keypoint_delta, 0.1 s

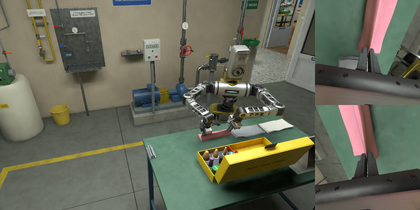R 348 970 1258, 2 94 34, 25 32 -91, 5. L 560 971 1316, -19 94 28, -25 -32 91, 5. Base. Camera 1037, -1 49 87, 100 2 0

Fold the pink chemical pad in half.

R505512486497497504495496513 L504512485499497506497496515 B500500500
